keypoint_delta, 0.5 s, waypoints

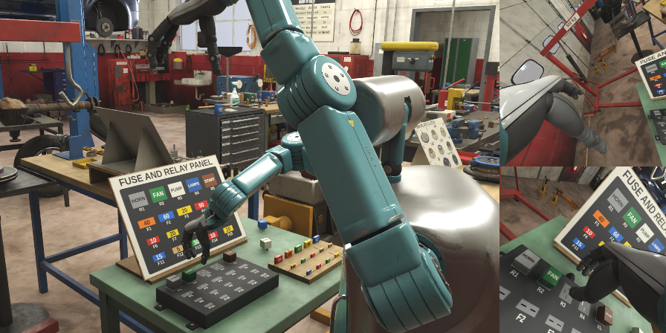R -135 553 1160, -1 100 2, -72 -2 70, 35, tips 15 21 124, 24 71 125, 6 71 125. L -118 31 882, -10 100 2, 98 10 -19, 96, tips 15 12 123, 21 -106 124, 4 -106 125. Base. Camera 639, 0 25 97, 100 -2 0

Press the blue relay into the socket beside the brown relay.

R581498673496500490508500512t501498500i500503500m500503500 L500500500 B500500500
